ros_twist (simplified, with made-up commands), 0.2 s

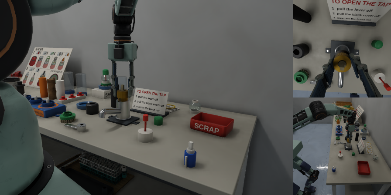R 554 354 120, 0 0 -100, 47 -88 0, 44. Camera 11 -234 299, 73 63 -25, 66 -76 1

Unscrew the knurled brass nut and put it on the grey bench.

twist: {linear: {x: 0.000, y: 0.002, z: 0.000}, angular: {x: 0.01, y: 0.01, z: 1.27}}
gripper: {position: 0.034}
